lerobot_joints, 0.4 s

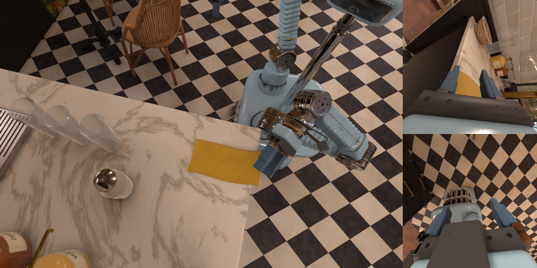R joints -21 8 2 74 -19 105 19, 424 -202 890, 0 0 -100, 0 -100 0, 94. L joints -17 -55 3 116 -85 89 -71, 137 522 990, 36 86 -35, 63 5 77, 48. Torso joints 235. Camera 275 695 1581, 9 -36 -93, -97 -25 0
{"right_j1.pos": -20.9, "right_j2.pos": 8.1, "right_j3.pos": 1.9, "right_j4.pos": 74.4, "right_j5.pos": -19.3, "right_j6.pos": 104.8, "right_j7.pos": 19.0, "right_grip.pos": 100, "left_j1.pos": -16.7, "left_j2.pos": -54.7, "left_j3.pos": 3.0, "left_j4.pos": 115.8, "left_j5.pos": -85.0, "left_j6.pos": 89.5, "left_j7.pos": -70.8, "left_grip.pos": 51, "t1.pos": 235.0}

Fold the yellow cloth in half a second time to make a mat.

{"right_j1.pos": -20.8, "right_j2.pos": 8.0, "right_j3.pos": 1.9, "right_j4.pos": 74.6, "right_j5.pos": -19.3, "right_j6.pos": 104.6, "right_j7.pos": 19.0, "right_grip.pos": 100, "left_j1.pos": -19.5, "left_j2.pos": -68.2, "left_j3.pos": 1.9, "left_j4.pos": 129.1, "left_j5.pos": -92.8, "left_j6.pos": 83.0, "left_j7.pos": -55.3, "left_grip.pos": 51, "t1.pos": 235.6}
